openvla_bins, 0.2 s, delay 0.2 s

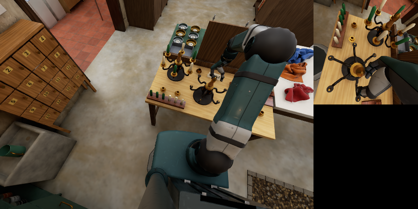R 406 -169 809, 35 79 51, -46 -33 82, 33, tips 15 22 124, 24 68 125, 6 71 126. Base. Camera 886, 0 -43 -90

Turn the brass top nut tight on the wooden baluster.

123 127 128 130 127 125 87 128 128 128 128 129 128 128 128 128 128 128 128
